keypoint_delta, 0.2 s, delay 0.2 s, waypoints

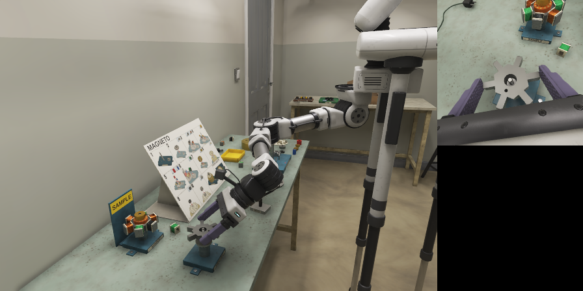R -57 452 663, -77 63 -9, -12 0 99, 94. Base. Camera 551, -1 31 95, 100 4 0

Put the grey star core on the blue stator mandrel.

R501503499500502511502500491 B500500500
